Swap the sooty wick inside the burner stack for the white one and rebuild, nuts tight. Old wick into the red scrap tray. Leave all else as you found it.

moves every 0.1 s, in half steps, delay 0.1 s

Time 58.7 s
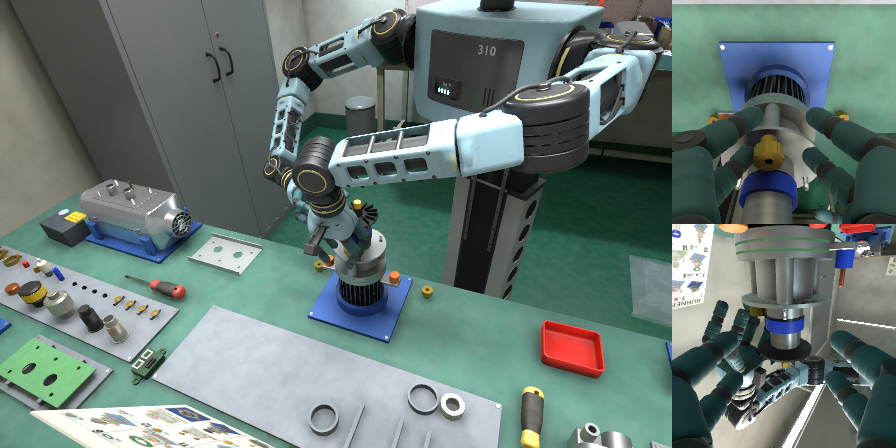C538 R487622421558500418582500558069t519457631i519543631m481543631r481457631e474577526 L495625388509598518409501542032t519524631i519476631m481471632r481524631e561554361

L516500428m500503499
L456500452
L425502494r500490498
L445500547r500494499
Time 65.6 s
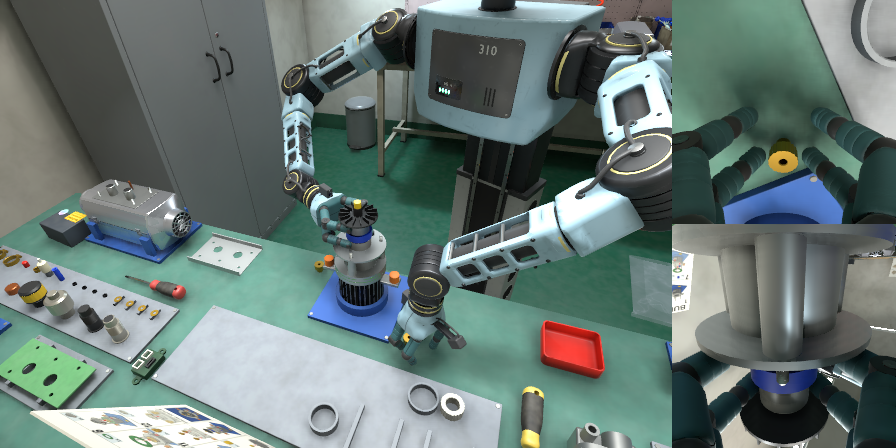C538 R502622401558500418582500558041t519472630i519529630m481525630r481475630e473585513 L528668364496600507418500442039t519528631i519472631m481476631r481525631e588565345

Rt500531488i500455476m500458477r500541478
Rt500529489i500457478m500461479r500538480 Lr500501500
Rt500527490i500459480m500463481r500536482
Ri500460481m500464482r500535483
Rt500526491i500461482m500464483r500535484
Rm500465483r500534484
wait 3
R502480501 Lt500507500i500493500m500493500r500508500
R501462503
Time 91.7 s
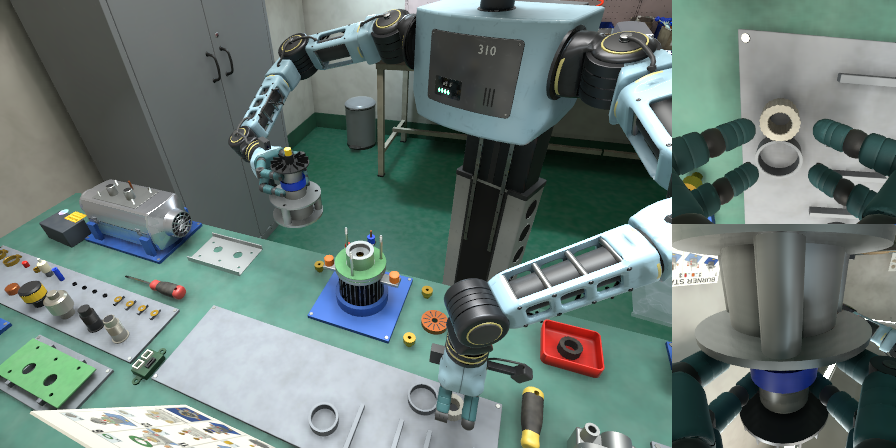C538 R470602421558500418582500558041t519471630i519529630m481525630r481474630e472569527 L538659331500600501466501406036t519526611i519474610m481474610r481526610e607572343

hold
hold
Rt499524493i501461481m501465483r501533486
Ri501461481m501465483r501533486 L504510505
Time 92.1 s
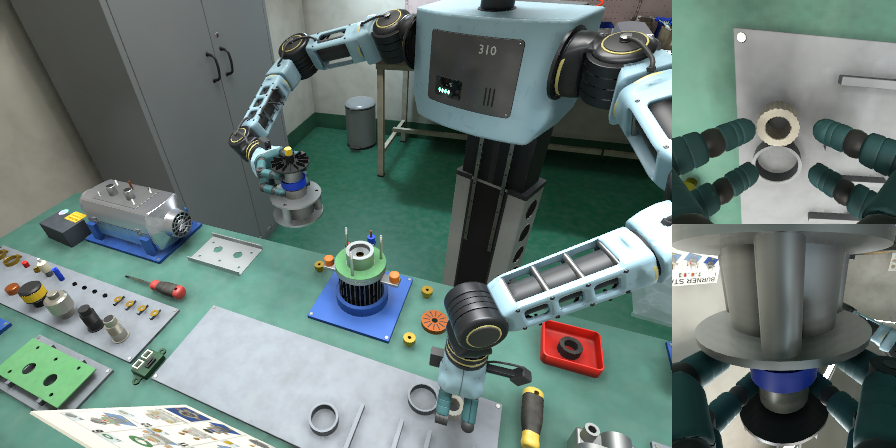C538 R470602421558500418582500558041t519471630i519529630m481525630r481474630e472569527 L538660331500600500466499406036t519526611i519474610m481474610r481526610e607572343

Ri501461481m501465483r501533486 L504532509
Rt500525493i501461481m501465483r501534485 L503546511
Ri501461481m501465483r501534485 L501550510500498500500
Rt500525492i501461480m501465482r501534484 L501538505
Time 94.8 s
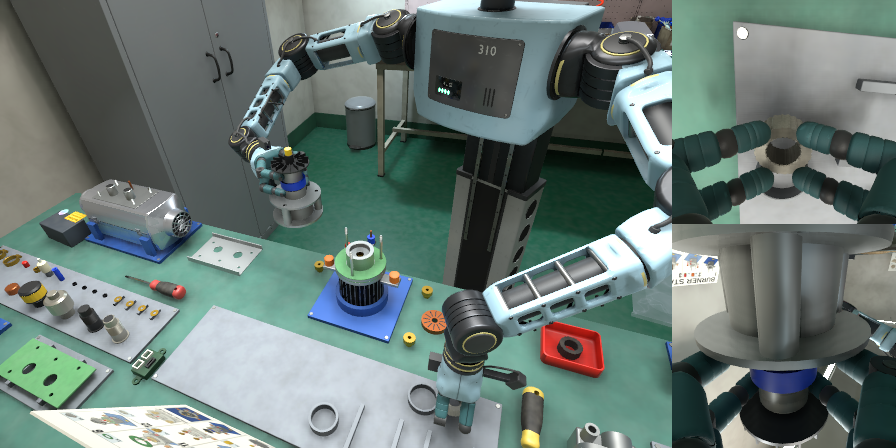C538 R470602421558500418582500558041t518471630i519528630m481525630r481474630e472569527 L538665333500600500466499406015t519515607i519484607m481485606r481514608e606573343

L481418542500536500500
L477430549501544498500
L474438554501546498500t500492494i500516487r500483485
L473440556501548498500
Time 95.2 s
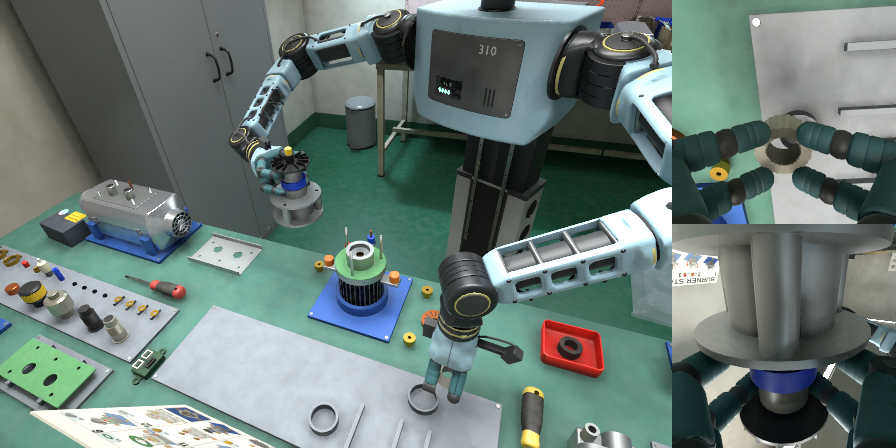C538 R470602421558500418582500558041t518471630i519528630m481525630r481474630e472569527 L535651338499600500450499413015t519515607i519484607m481485607r481514608e607568342

L472442558500548500500
L474442557500548500500
L473442556500548500500
L474442557501548498500
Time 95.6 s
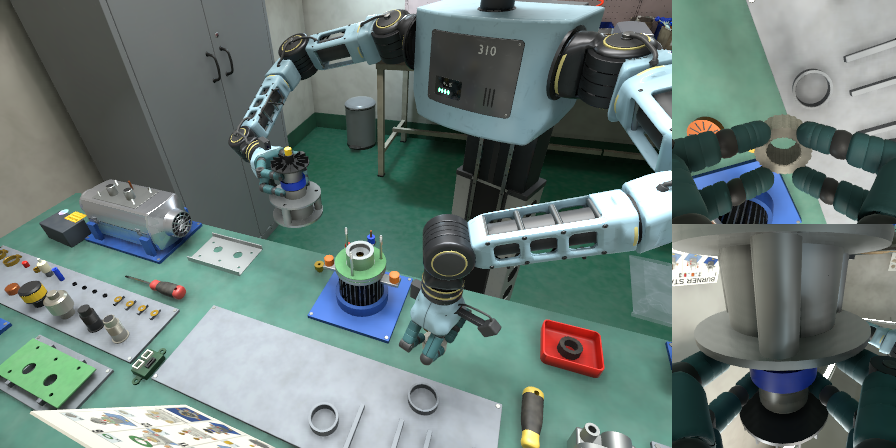C538 R470602421558500418582500558041t518471630i519528630m481525630r481474630e472569527 L530642347499600500429499430015t519515607i519484607m481485606r481514608e604565341

L473440556501548498500
L473442556503548499500
L473440556502548501500
L472442560502548501500
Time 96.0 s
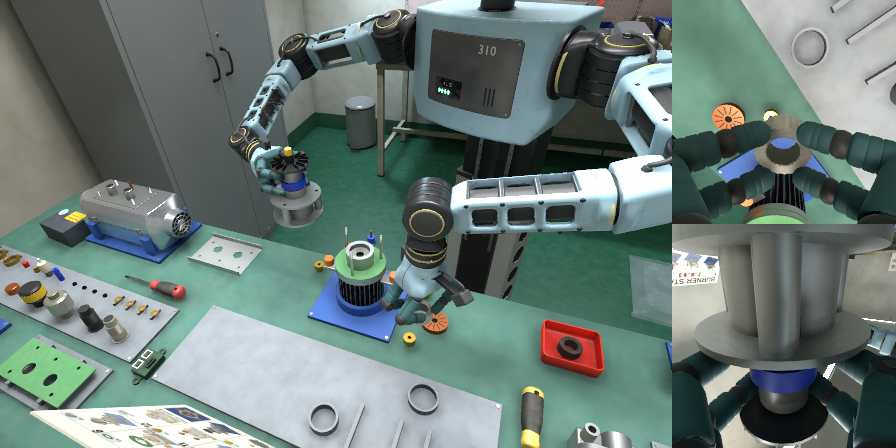C538 R470602421558500418582500558041t518471630i519528630m481525630r481474630e472569527 L525632356500600500412500452015t519515607i519484607m481485606r481514608e599562342

L470442565500548500500
L462448579500546500500e439474514
L452454597500540500500
L445468612500530500500
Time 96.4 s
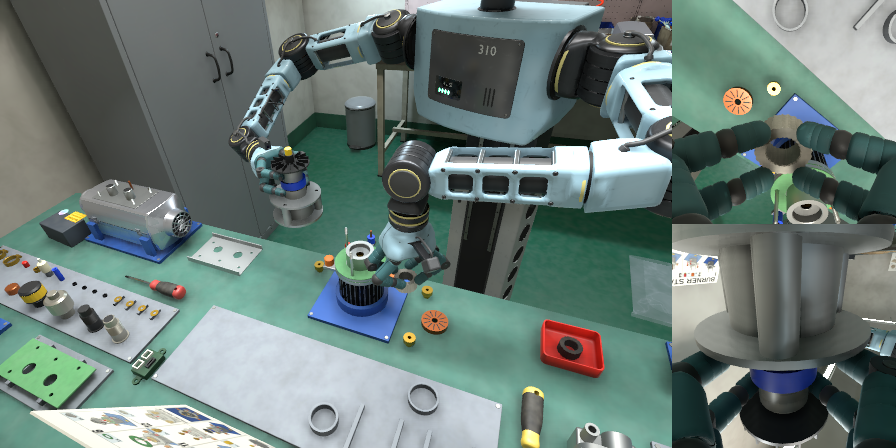C538 R470602421558500418582500558041t518471630i519528630m481525630r481474630e472569527 L520623367500600500403500477015t519515607i519484607m481485606r481514608e592559343

L440480620502518501500
L440492622502510501500
L440502620
L450518603
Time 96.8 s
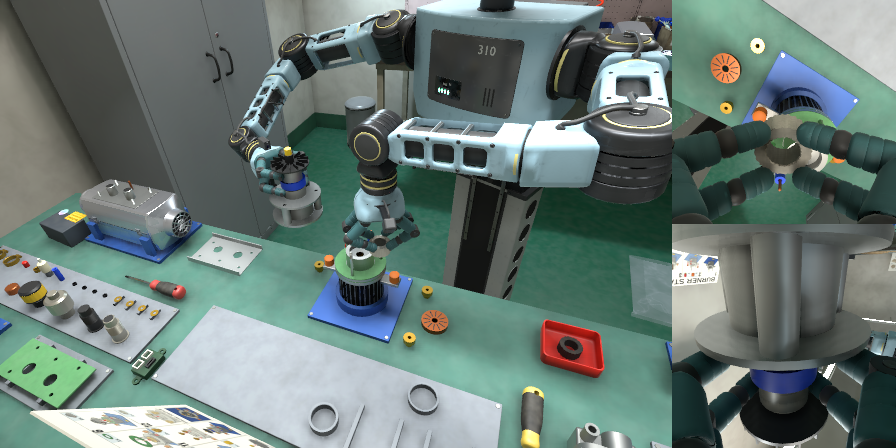C538 R470602421558500418582500558041t518471630i519528630m481525630r481474630e472569527 L510619386500600500400500491015t519515607i519484607m481485606r481514608e577557349

L468540572
L484556539
L496562516
L501552505
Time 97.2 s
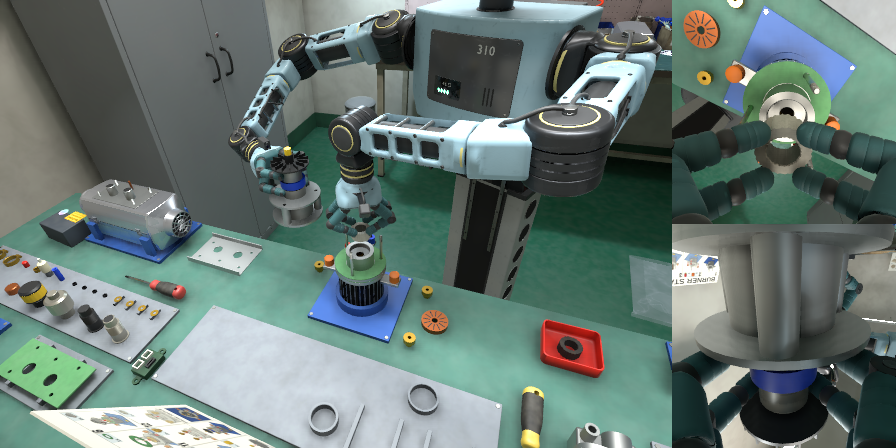C538 R469602422558500418582500558041t518471630i519528630m481525630r481474630e472569527 L503623399501600500400501492015t519515607i519484607m481485606r481514608e566560357

hold
L504514500
hold
hold
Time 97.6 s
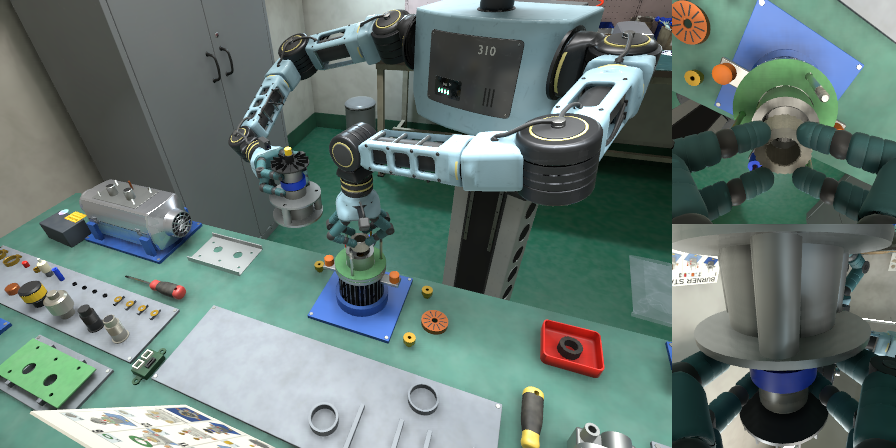C538 R470602421558500418582500558041t518471630i519528630m481525630r481474630e472569527 L503631400500600501400500491015t519515607i519484607m481485606r481514608e566563358

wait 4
L504498500
hold
Lt500493495m500514488r500483484
hold
hold
L503500499
L501504498
L501508498
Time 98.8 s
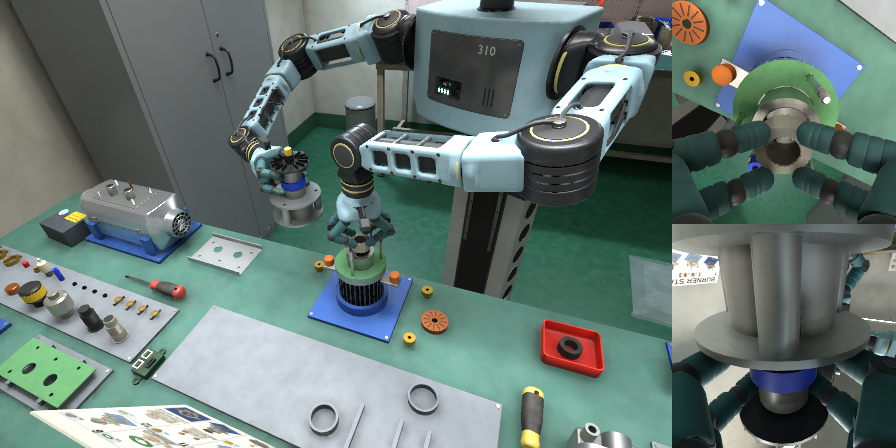C538 R470602421558500418582500558041t518471630i519528630m481525630r481474630e472569527 L503631400500600501400500491015t519515607i519484607m481485606r481514608e566563357

L501512498
L503514499
L504514500
L504514500
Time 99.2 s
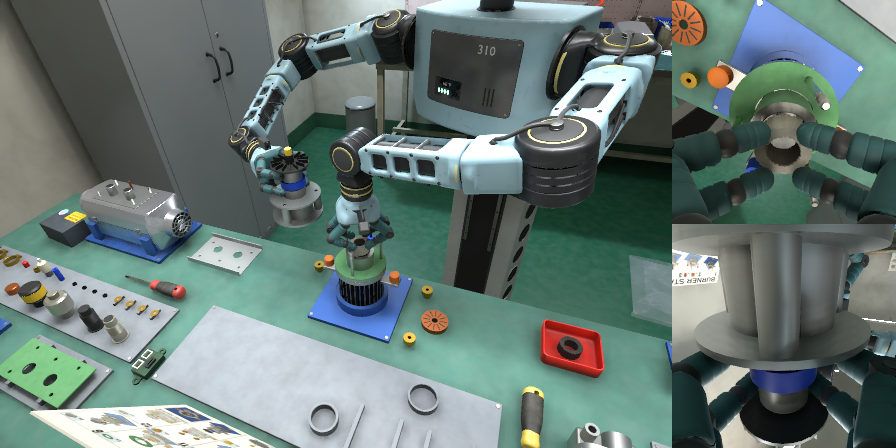C538 R470602421558500418582500558041t518471630i519528630m481525630r481474630e472569527 L503633400500600501400500491015t519515607i519484607m481485606r481514608e566564358

L504514500
L503512499
hold
hold
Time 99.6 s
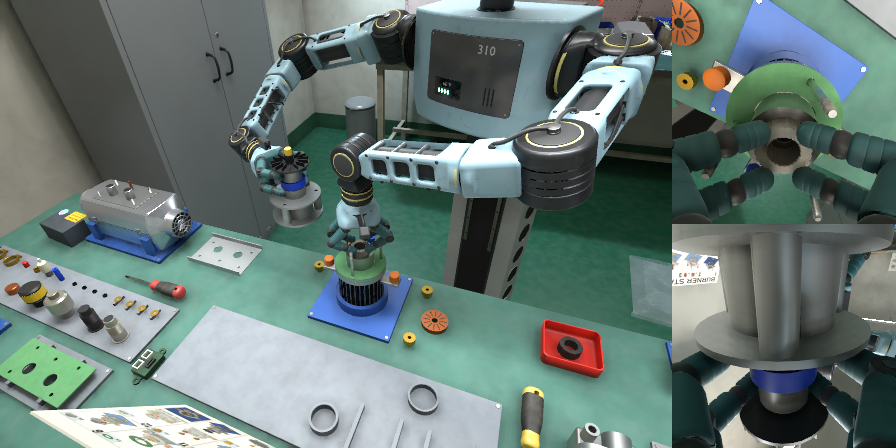C538 R470602421558500418582500558041t518471630i519528630m481525630r481474630e472569527 L503635400500600501400500491015t519515607i519484607m481485606r481514608e566565358

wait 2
Lt500496498i500510494m500509494r500489492
Lt500499500i500501500m500501500r500499500
Lt500502500i500498500m500498500r500502500
Lt500504500i500496500m500496500r500504500
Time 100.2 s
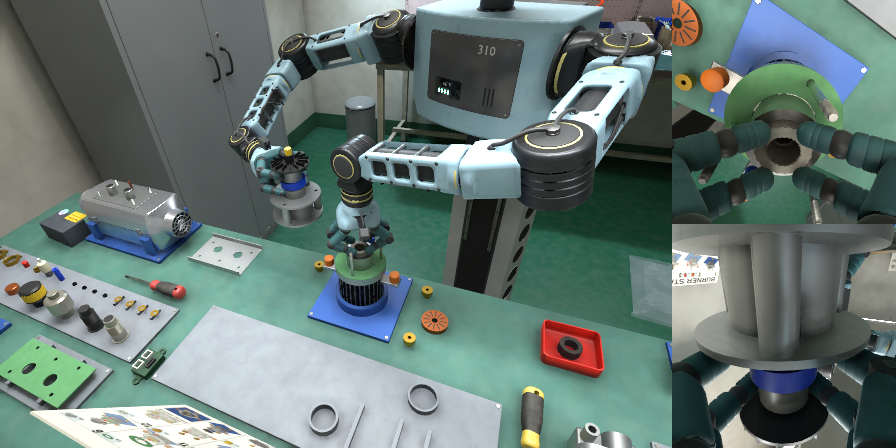C538 R470602421558500418582500558041t518471630i519528630m481525630r481474630e472569527 L503636400500600501400500491015t519515607i519484607m481485607r481514608e566566358

Lt500507500i500493500m500493500r500509500
Lt500506501i500494501m500493501r500509501
Lt500504501m500495502r500506501
Lt500502501i500498501m500497502
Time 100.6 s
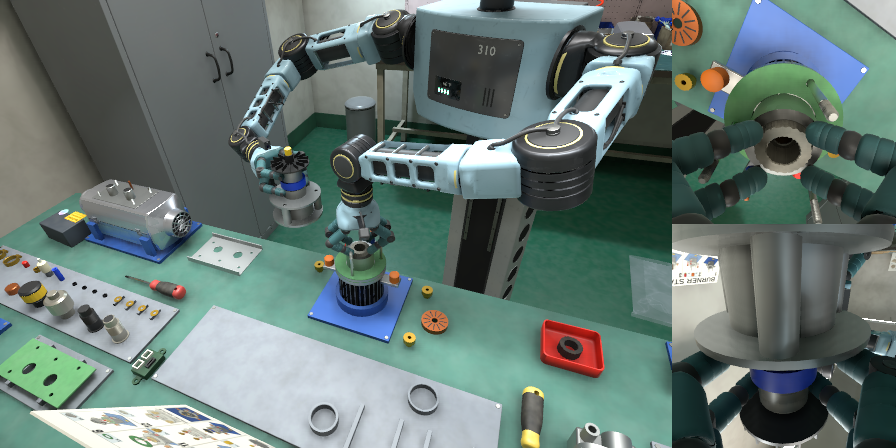C538 R470602421558500418582500558041t518471630i519528630m481525630r481474630e472569527 L502636400500600501400500491026t519521607i519479608m481481607r481520608e566566358

Lt500501501
Li500499501
hold
Lm500499500
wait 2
L504476500
L505454503
L505436503498498499500
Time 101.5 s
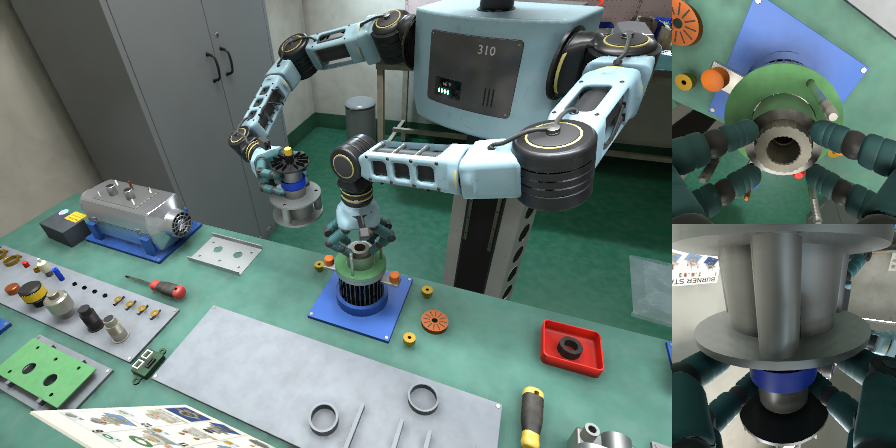C538 R470602421558500418582500558041t518471630i519528630m481525630r481474630e472569527 L503636400500600501400500491032t519524609i519476609m481476609r481524609e566565358

L509432500
L530438487
L556452474
L584470458
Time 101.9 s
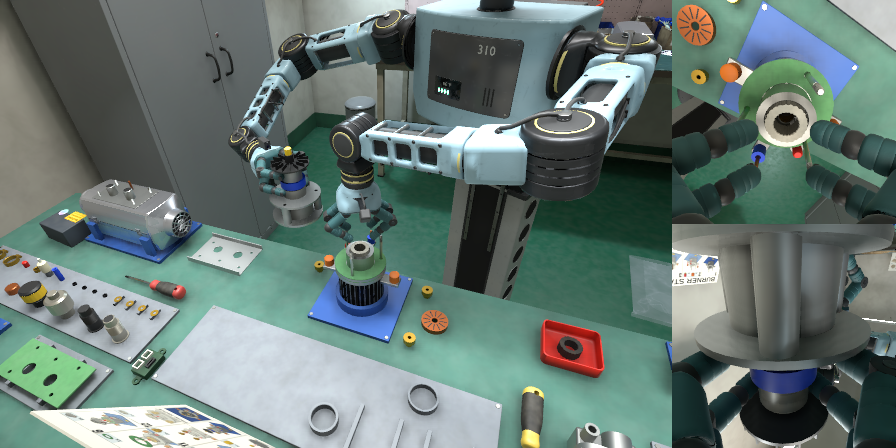C538 R470602421558500418582500558041t518471630i519528630m481525630r481474630e472569527 L504625400500600500400500490032t519524609i519476609m481476609r481524609e567560356

L603488448500500500500
L612498444
L611502446
L595502455
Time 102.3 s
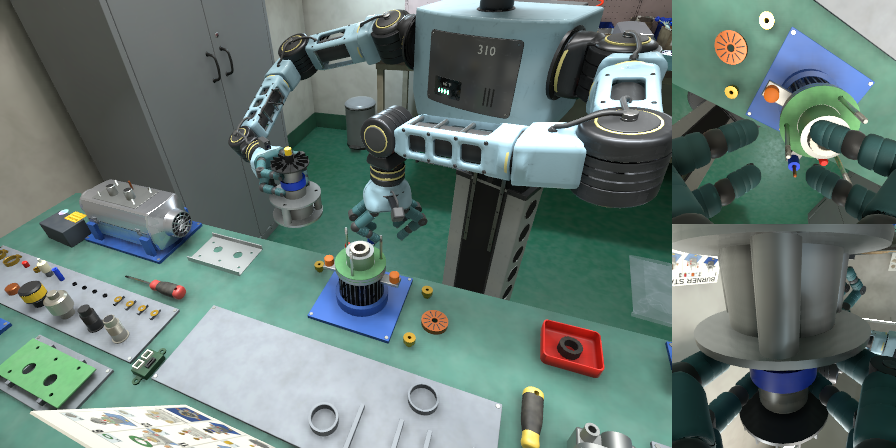C538 R470602421558500418582500558041t518471630i519528630m481525630r481474630e472569527 L516622393499600500400499490032t519524609i519476609m481476609r481524609e580558347

L573502465
L546502480
hold
hold
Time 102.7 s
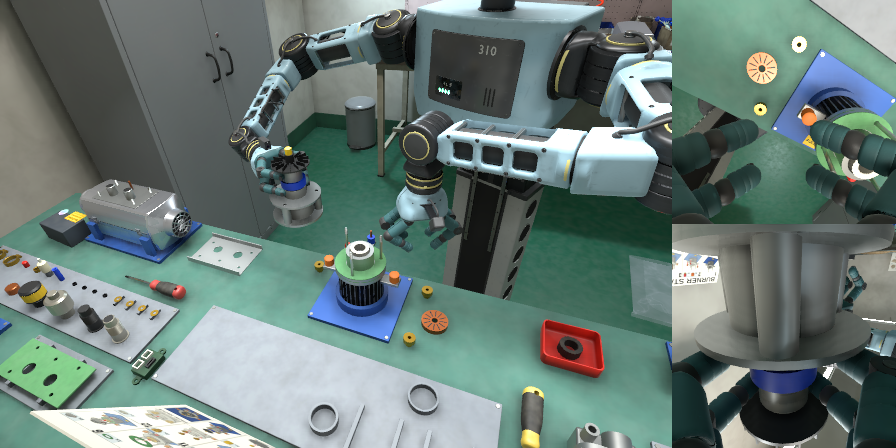C538 R470602421558500418582500558041t518471630i519528630m481525630r481474630e472569527 L531622385499600500400499490032t519524609i519476609m481476609r481524609e594558343

L505500499
hold
hold
Lt500502503i500498503m500498503r500502503
Lt500511513i500489513m500489513r500511513
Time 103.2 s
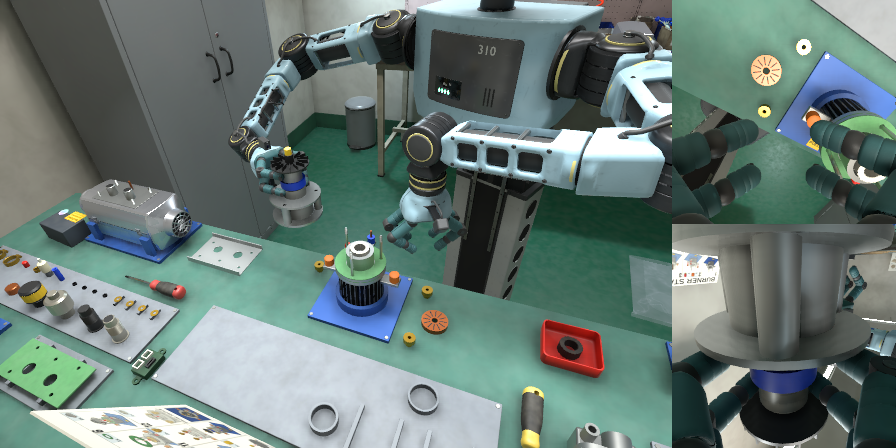C538 R470602421558500418582500558041t518471630i519528630m481525630r481474630e472569527 L531622385500600500400500490032t519524609i519476609m481476609r481524609e595558342

Lt500524520i500474521m500474521r500526521
Lt500535517i500467518m500467518r500534518
Lt500529509i500471510m500471510r500530510
Li500481502m500481502r500519502
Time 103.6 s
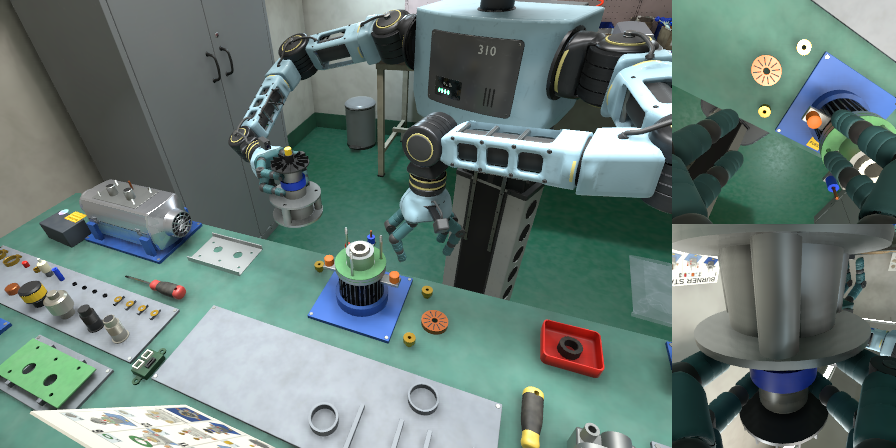C538 R470602421558500418582500558041t518471630i519528630m481525630r481474630e472569527 L532622385500600500400500490080t519549629i519453629m481453629r481547629e595558342

Lt500506500r500509500
Lm500496500
hold
L508512498t500488500i500512500m500513500r500488500
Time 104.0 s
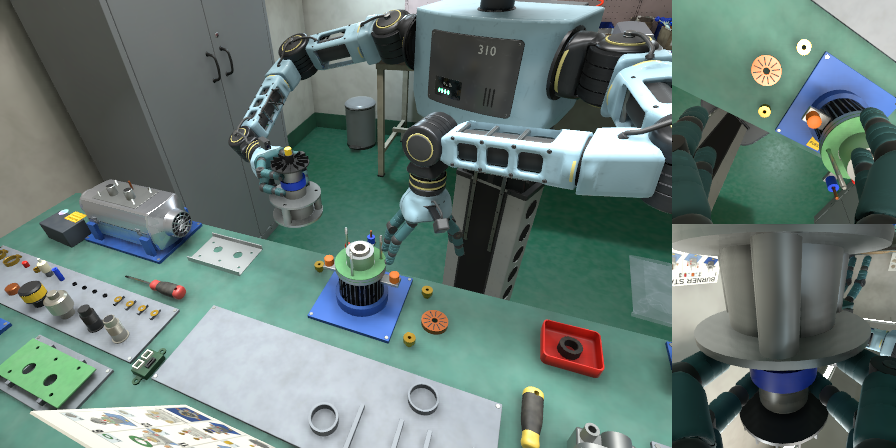C538 R470602421558500418582500558041t518471630i519528630m481525630r481474630e472569527 L532622385500600500400500491112t519566631i519434631m481434631r481566631e595558342

Ri501462482m501466484r501534484 L518538492m500512500e513510498
L529568486t500489500i500511500m500511500r500489500e523522497
L540594482t500490499i500511499m500510499r500489499e529532498
L543606481t500489500i500511500m500511500r500489500
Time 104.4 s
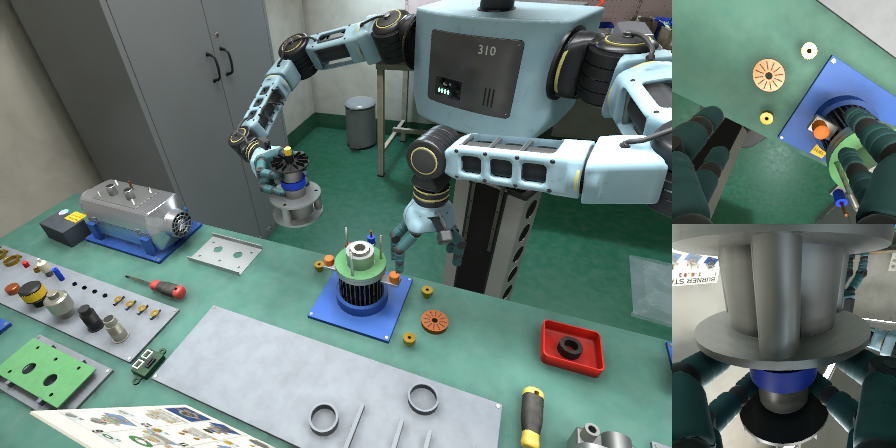C538 R470602421558500418582500558041t518471630i519528630m481525630r481474630e472569527 L534629383500600500400500491090t519553631i519447631m481446631r481553631e596560342

L540610482t500489500i500512500m500511500r500489500
L531606486t500488500i500512500m500512500r500488500
L522600490t500497500i500506500m500506500r500494500
L515588495t500482497i500528495m500528495r500472495
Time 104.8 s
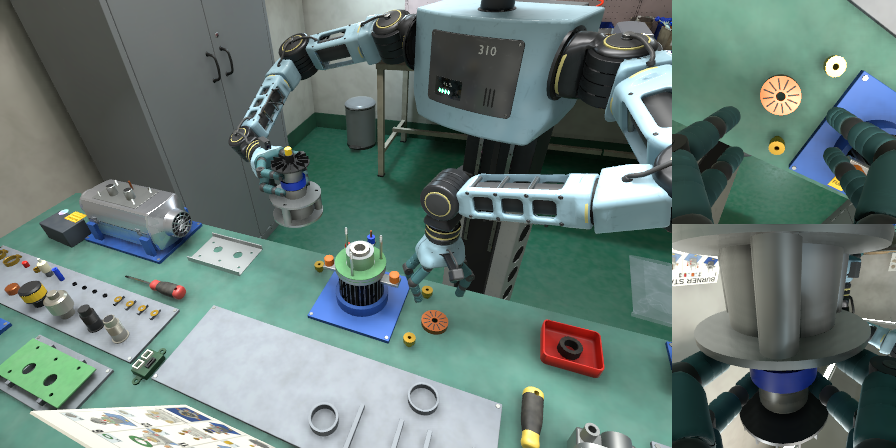C538 R470602421558500418582500558041t518471630i519528630m481525630r481474630e472569527 L539647380500600500400500491062t519538631i519460631m481460631r481540631e601567342

L508576498t500498500i500503500m500502500r500498500
L506554501t500482496i500526493m500526493r500474493
L504530500t500505501i500491501m500492501r500508501
L503512502
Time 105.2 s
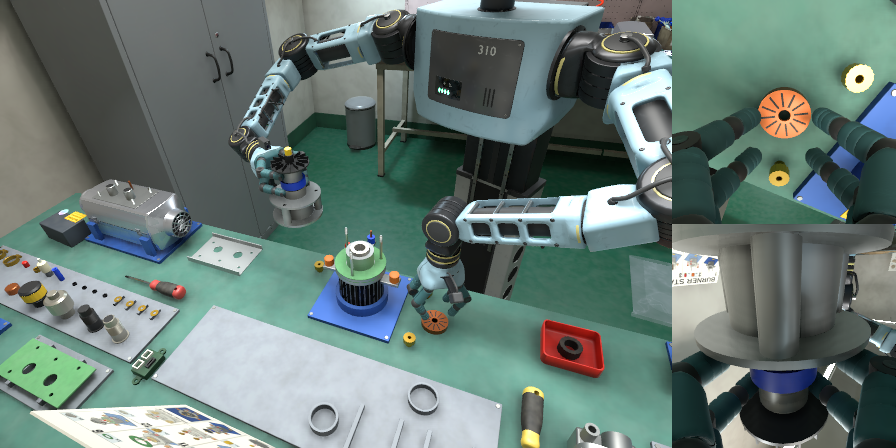C538 R470602421558500418582500558041t518471630i519528630m481525630r481474630e472569527 L540659380501600500400501491030t519525629i519479629m481478629r481521629e600572343

hold
hold
hold
hold
hold
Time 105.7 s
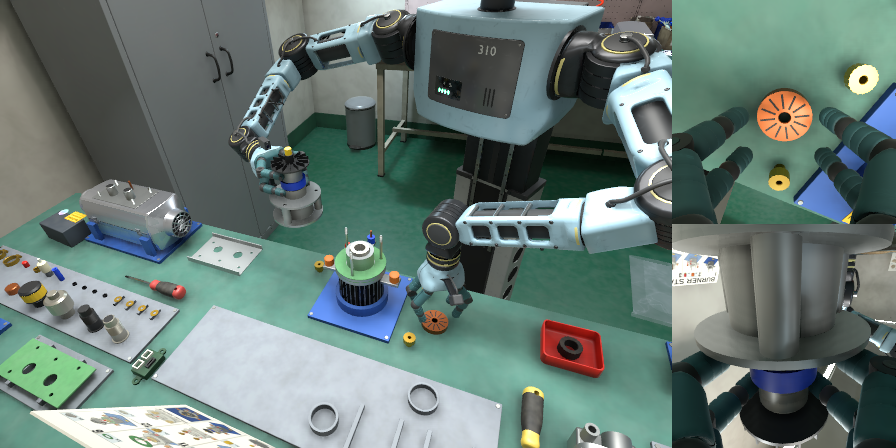C538 R470602421558500418582500558041t518471630i519528630m481525630r481474630e472569527 L540660380500600500400500491053t519535631i519465631m481465631r481534631e600573344

L503522499
L503544499
L504554500
L504548500
L504532500
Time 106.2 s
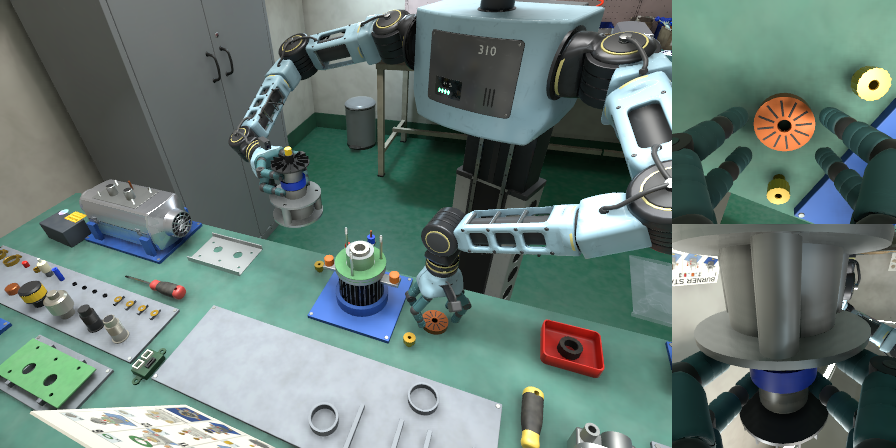C538 R470602421558500418582500558041t518471630i519528630m481525630r481474630e472569527 L540665380501600500400501490053t519535631i519465631m481465631r481535631e599576345

hold
hold
hold
hold
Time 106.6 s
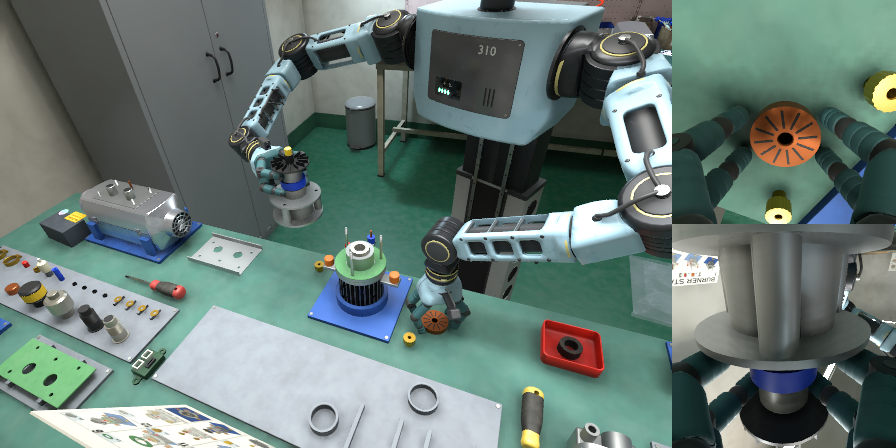C538 R470602421558500418582500558041t518471630i519528630m481525630r481474630e472569527 L541670380500600500400500491053t519535631i519465631m481465631r481535631e598578345

Lt500495500i500505500m500505500r500495500
hold
Lt500495500i500505500m500505500r500495500
Lt500495500i500505500m500505500r500495500
Lt500499500i500501500m500501500r500499500
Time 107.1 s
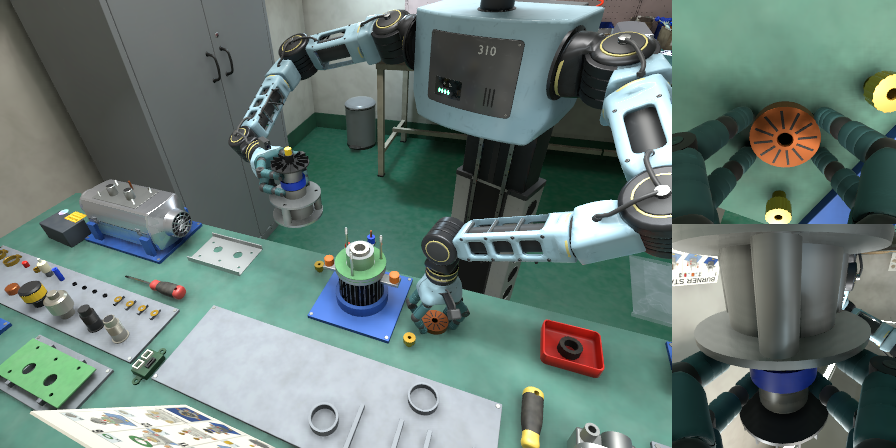C538 R470602421558500418582500558041t518471630i519528630m481525630r481474630e472569527 L541670380500600500400500491045t519530631i519469631m481469631r481531631e598578345

Lt500484495i500524493m500524493r500476493
Lt500469487i500544478m500544478r500456478
Lt500464482i500550468m500551467r500449467
Lt499470486i500545474m500546473r500455474
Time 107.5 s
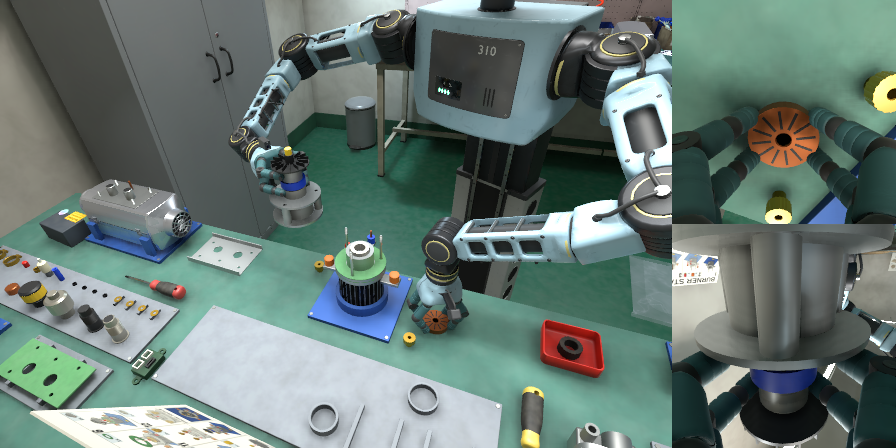C538 R470602421558500418582500558041t518471630i519528630m481525630r481474630e472569527 L541670380500600500400500490036t519525630i519473631m481473631r481526631e598578345

L502498501t499475490i500541479m500541479r500460479
Lt499478492i500537483m500537482r500464483
Lt499480493i500534485m500535484r500467485
Lt499481494i500533486m500533486r500468486
Li500532487m500532487r500469487
Lt499482494i500531487r500470487
L503484499i500530488m500531487r500471488e498486496
L503460499t499482495m500530488
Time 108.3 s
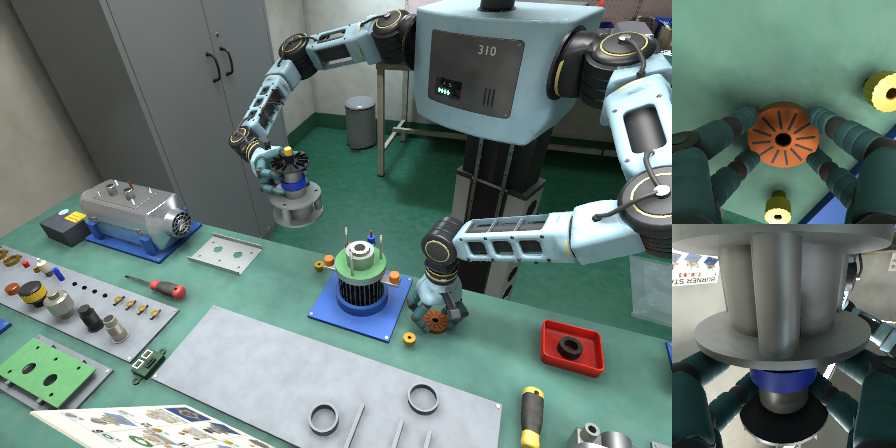C538 R470602421558500418582500558041t518471630i519528630m481525630r481474630e472569527 L540669380500600500400500491036t520525630i519473631m481473631r481526630e598578345

L502430501
L497406505
L492388507
L485376510t499483495i501529489r501472489
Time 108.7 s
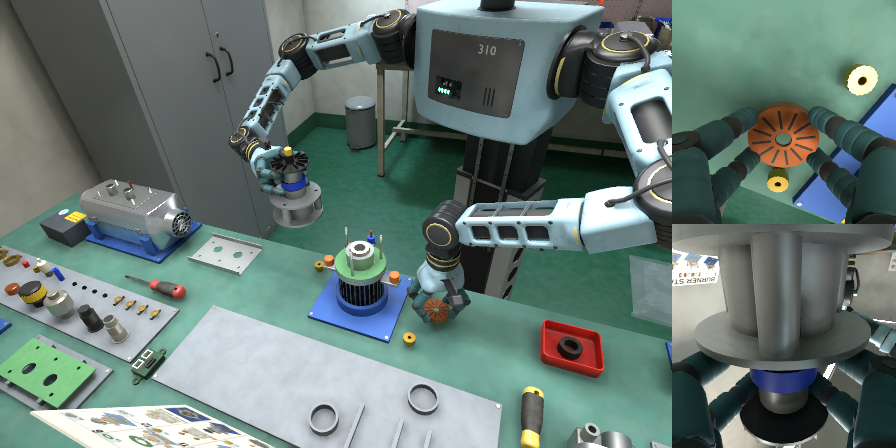C538 R470602421558500418582500558041t518471630i519528630m481525630r481474630e472569527 L540658380500600500400500490036t520525630i519473631m481473631r481526630e600573344

L479370513i501528489m501528489
L478366515t499484495i501528490m501528489r501473490e486442492
L469368519i501527490m501528489r501474490
L456374525i501527490m501527490r501474490
